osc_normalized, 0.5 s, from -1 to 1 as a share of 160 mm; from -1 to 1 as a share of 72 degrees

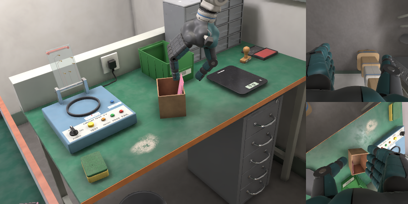R 324 -717 205, 29 -16 -94, 80 -50 34, 62, tips 0 -45 180, 43 42 184, 14 42 184, -14 42 184, -43 42 184. L 653 241 309, 0 0 -100, 0 -100 0, 156, tips 0 97 180, 43 -93 183, 14 -93 183, -14 -93 183, -43 -93 183. Camera 913 -7 678, -44 -72 -54, -82 57 -9

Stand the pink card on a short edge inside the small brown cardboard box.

done
